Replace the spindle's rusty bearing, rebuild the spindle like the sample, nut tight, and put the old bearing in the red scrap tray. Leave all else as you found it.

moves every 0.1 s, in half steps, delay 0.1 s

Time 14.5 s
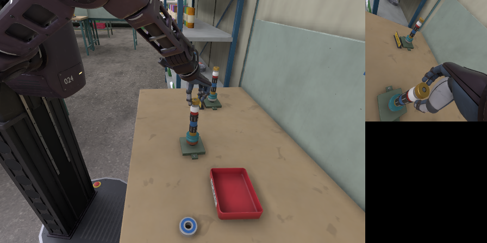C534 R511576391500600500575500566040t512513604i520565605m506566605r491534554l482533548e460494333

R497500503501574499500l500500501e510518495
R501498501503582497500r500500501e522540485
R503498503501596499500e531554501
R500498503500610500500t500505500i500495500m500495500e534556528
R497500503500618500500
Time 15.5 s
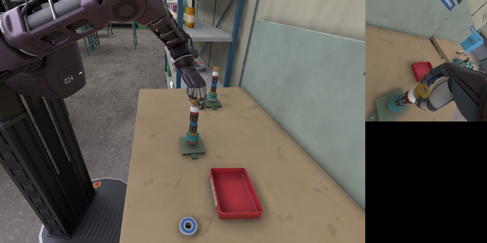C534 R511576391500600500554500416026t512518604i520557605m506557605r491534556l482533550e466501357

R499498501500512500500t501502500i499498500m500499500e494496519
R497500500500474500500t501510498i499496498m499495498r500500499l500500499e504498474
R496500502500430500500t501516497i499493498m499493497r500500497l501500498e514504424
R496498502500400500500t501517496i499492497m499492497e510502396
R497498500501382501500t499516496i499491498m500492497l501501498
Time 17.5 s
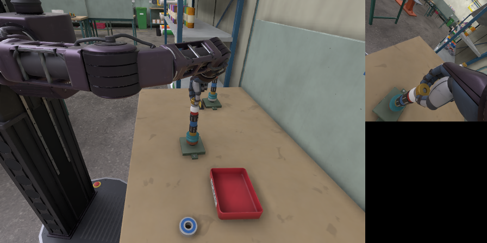C534 R511576391500600500472500596021t514522604i520555605m505556605r492534548l482534544e469530326

R500498500500496500500t500501500i500499500m500499500
R501498499499538499500t500498500i500502500m500502500
R503498500499580499500t500497500i500504500m500504500
R501500499500604497500t500492500i500509500m500508500r500500501l500500501e469446432
R499498501501608499500t499494500i499509499m500508499r500500503l500499503e469416456
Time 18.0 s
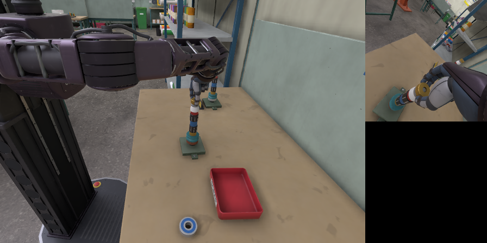C534 R511576391500600499496501600028t514519604i521559606m505560606r492534548l482534544e468526325

R497498503503602500500m500505500e471386496
R496498504503580500500i499502500r500501504l501498503
R497498503501562499500m500499500r500499504l501499502
R499498504500550500500r500499504l501499502
R500498503500546500500i500499500
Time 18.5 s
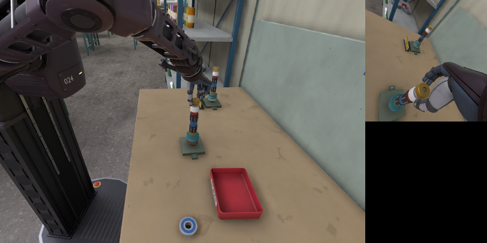C534 R511576391500600500563500578039t513514604i520566605m505566605r492534553l482532548e462502325

R499498501500546500500l500500501e478426590
R496498502499554501500e486460555
R496500502501564501500e504504504
R501498501501572499500l500501501e517530481
R503498500501582499500e525544487
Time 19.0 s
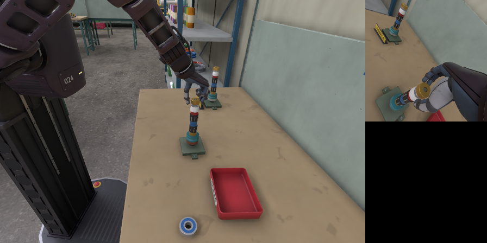C534 R511576391500600500591501541039t513514604i520565605m505565605r492534555l482532549e459489339

R501498501501600499500e533556505
R499500504500614500500t500505500i500495500m500495500e534556534
R497500503499620499500
R497500503497620500500i500495500m500495500e516520593
R497500503497620500500t499504500i500495500m500495500e502502612
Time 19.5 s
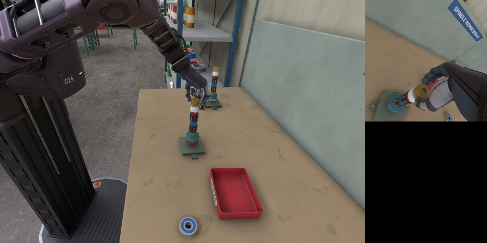C534 R512576391500600500588500453031t513517604i520561605m505561605r492534555l482533550e466501344

R497500503500606500500t500504500i500495500m500495500e488490613
R497498503499578499500t500499500i500495500m500495500e482488592
R499496501500538500500i500495500m500495500
R499498499500498500500t501504499i500499499m500498499
R499500499500458500500t501511498i499496499m500495498r500500499l500500499e506498457
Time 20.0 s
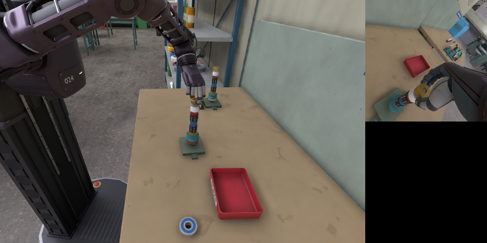C534 R511576391500600500541500409026t513518605i520556606m505556606r492534555l482533550e465500366

R497500500500416500500t501517496i499494498m500494497r500500497l500500498e514506410
R499498501500392500500i499493498l501500498
R500498500500380500500m500493497l501500498e500500390
R499498501500380500500t499516496i499493498r500500498l501500498e499526378
R497498500501380501500r500500498e497550368
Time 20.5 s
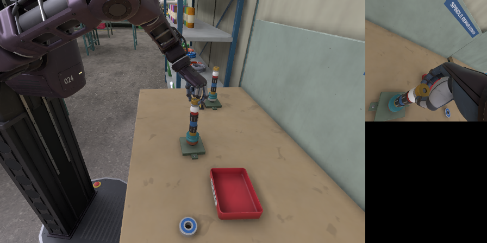C534 R511576391500600499594500466023t514520604i520555605m505555605r492533552l483533547e466500347

R499498499501382501500r500500498l500500498
R499498499500386500500
R497500500500394500500r500500498l500500498e484516443
R497500500501404499500
R500498500501412499500
